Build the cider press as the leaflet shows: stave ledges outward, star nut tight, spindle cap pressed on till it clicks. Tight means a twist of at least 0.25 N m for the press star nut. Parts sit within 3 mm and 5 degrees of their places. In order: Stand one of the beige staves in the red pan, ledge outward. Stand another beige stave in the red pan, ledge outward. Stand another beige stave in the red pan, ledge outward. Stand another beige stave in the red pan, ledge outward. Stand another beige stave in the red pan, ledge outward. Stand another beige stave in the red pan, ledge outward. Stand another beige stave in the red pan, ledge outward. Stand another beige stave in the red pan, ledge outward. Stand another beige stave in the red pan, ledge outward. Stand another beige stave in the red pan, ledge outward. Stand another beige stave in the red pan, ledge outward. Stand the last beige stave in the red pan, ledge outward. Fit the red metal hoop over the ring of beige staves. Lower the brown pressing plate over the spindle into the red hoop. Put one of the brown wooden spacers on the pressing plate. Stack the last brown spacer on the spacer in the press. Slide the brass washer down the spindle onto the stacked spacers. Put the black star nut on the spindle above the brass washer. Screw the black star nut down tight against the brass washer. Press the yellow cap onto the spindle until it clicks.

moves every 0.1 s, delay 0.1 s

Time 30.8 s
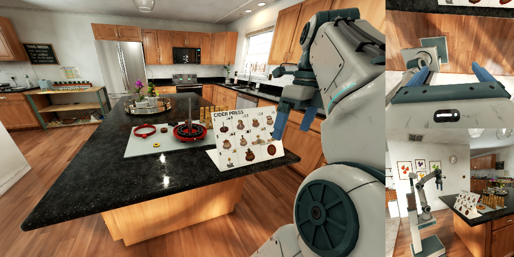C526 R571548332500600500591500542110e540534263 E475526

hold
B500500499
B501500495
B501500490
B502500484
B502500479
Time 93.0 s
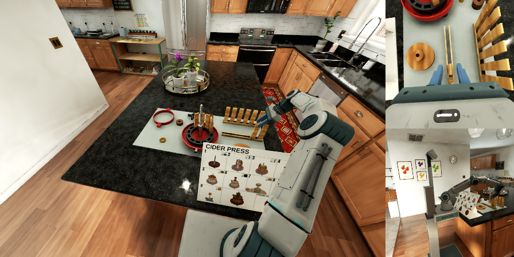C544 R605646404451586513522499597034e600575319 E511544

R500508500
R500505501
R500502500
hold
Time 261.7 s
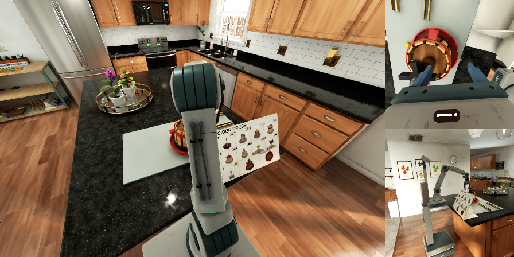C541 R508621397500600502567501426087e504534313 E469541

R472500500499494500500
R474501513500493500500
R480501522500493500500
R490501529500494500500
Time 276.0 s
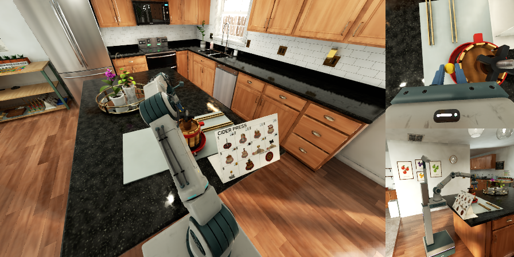C541 R487618433543588519538502407025e476558336 E469541

R516452459500496499500
R515459459500496500500
R512473466
R508489477499499499500
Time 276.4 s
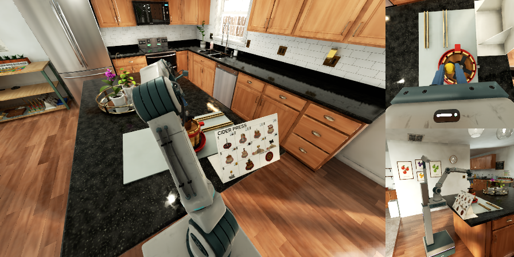C541 R493601416542588521542502409025e483542318 E469541

R504506487
R502515493
R502512497500500500500
hold
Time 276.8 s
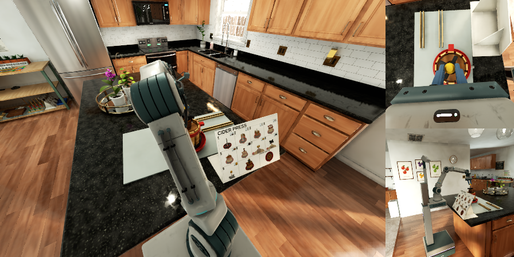C541 R495605412542588521543501410025e484540314 E469541

hold
hold
R499501500
R499502500500501501500
R500503500500502501500
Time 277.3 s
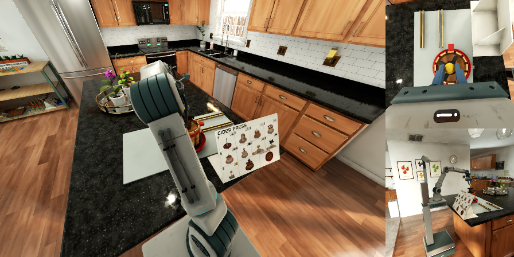C541 R495606412542588521543501410025e484540314 E469541

R500504500
R500505500
R500506500
R500506500
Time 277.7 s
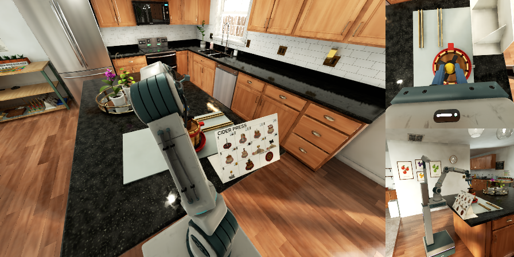C541 R495608412542588520541501409025e483541315 E469541

R500506500
R500506500
R499507500
R499506500
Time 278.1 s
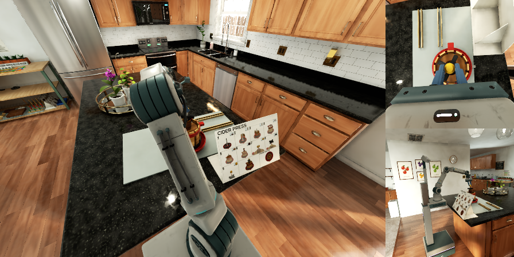C541 R495611412542588520541501409025e483541315 E469541

R499505500
R499506500
hold
hold
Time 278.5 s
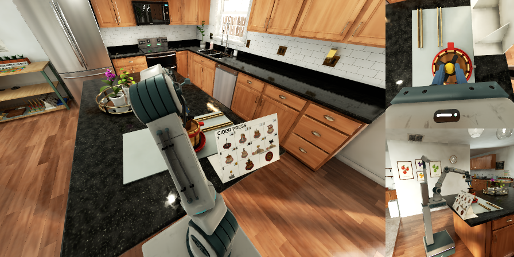C541 R495611413542588521541501409025e482541316 E469541

R498504500
R498503500499500501525
hold
hold
hold
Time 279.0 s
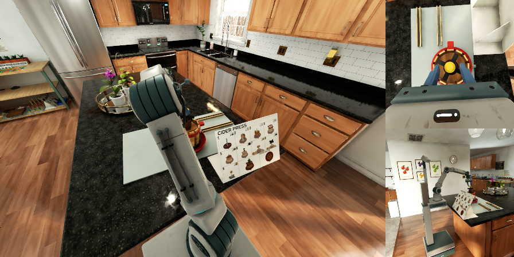C541 R495612412542589520541501409050e483541316 E469541

R501497500
R500490500
R500482500
R504481499500498500500
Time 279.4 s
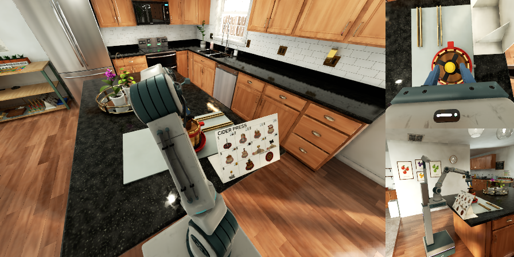C541 R495609412542589520541501409050e484541315 E469541

R508485498499495502530
R518490495498490504500
R528492491497485506500
R539492484495480508500
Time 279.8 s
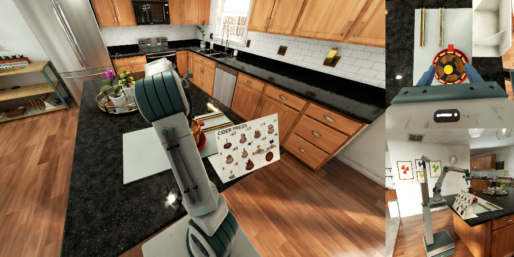C541 R500603411536591522551501414080e492536310 E469541

R545491477493477508500
R543491473493478507500
R538491472493481506500
R529492477495487504500
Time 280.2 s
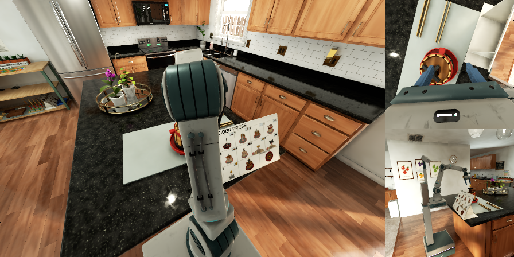C541 R518599401519596523575501434080e507529300 E469541

R520493484497493502500
R510497492
R503499498
hold
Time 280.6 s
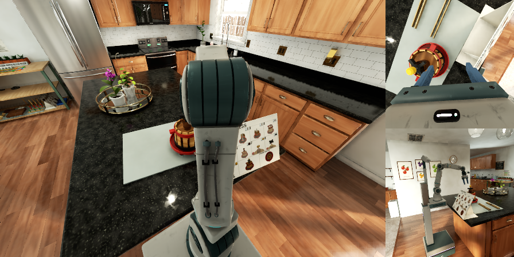C541 R526597395514597521581501442080e511528296 E469541

hold
hold
hold
hold
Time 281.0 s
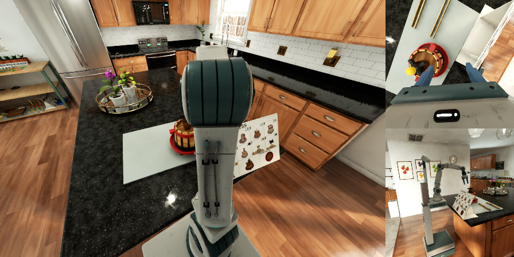C541 R526597395514597520581501442080e511528296 E469541

hold
hold
hold
hold
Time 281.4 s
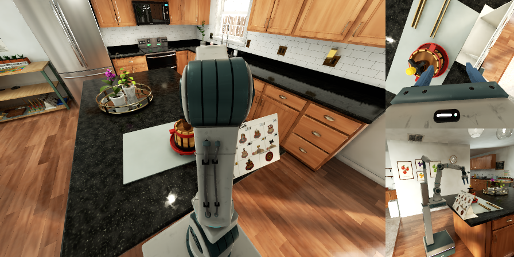C541 R526597395514597520581501442080e511528296 E469541

hold
hold
hold
hold
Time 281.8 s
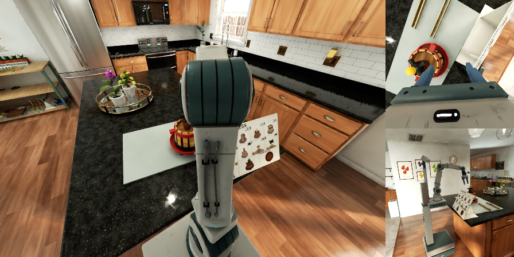C541 R526597395514597520581501442080e511528296 E469541

done
